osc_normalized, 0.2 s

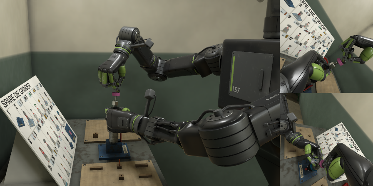R 434 -267 227, 0 0 -100, 82 57 0, 0, tips 21 44 80, 20 32 115, 6 43 74, -10 40 66, -22 39 60. L 428 -261 164, -16 -99 -3, -99 16 0, 0, tips 17 -39 123, 16 -62 124, 7 -45 63, -10 -43 56, -22 -42 51. Base. Camera 651 616 415, -33 -92 -20, -94 33 2

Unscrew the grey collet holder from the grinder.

[0.000, 0.000, -0.003, 0.000, 0.000, 0.000, 1.00, 0.000, 0.000, 0.000, 0.000, 0.000, 0.000, 0.000, 0.000, 0.000, 0.000, 0.000, 0.000, 0.000, 0.000, 0.000, -0.003, -0.004, -0.001, -0.005, -0.001, 0.121, 1.00, 0.000, 0.000, 0.000, 0.000, 0.000, 0.000, 0.000, 0.000, 0.000, 0.000, 0.000, 0.000, 0.000, 0.000, 0.000, 0.000, 0.000, 0.000]
